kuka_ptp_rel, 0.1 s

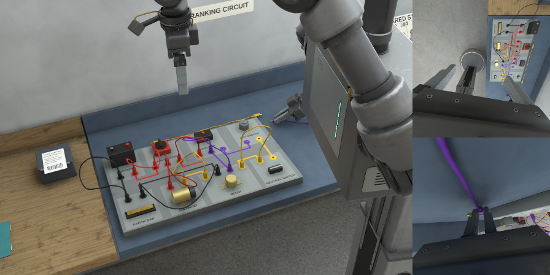R joints -44 65 -66 80 72 -5 -98, 77 -610 24, 74 -18 -64, 23 97 0, 13. L joints 153 -16 -129 81 -31 67 -157, 450 -80 590, 0 0 -100, 0 -100 0, 110. Torso joints 933. Base. Camera 470 828 1135, -6 -78 -63, -99 12 -5

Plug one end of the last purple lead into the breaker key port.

R: PTP_REL {A1 -1.20, A2 2.24, A3 0.78, A4 3.74, A5 1.72, A6 -1.06, A7 3.08}
R: GRIP(0.2)
